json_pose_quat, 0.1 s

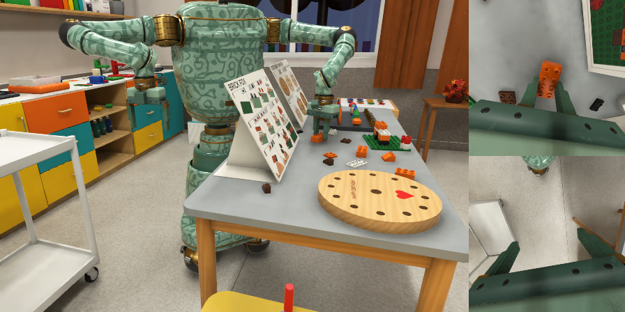R 334 -388 851, -1 0 -100, 68 74 0, 110. L 476 214 764, 0 0 -100, -97 -25 0, 30. Base. Camera 1338 -593 1110, -83 43 -35, 46 89 -1
{"right": {"position": [0.334, -0.388, 0.851], "rotation": [0.004, -0.364, -0.932, 0.000], "gripper": 0.110}, "left": {"position": [0.476, 0.214, 0.764], "rotation": [0.000, 0.790, -0.613, -0.003], "gripper": 0.030}, "base": [0.000, 0.000, 0.000]}

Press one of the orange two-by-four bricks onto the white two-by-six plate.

{"right": {"position": [0.334, -0.388, 0.852]}, "left": {"position": [0.486, 0.225, 0.791], "rotation": [0.000, 0.803, -0.595, -0.003], "gripper": 0.000}}
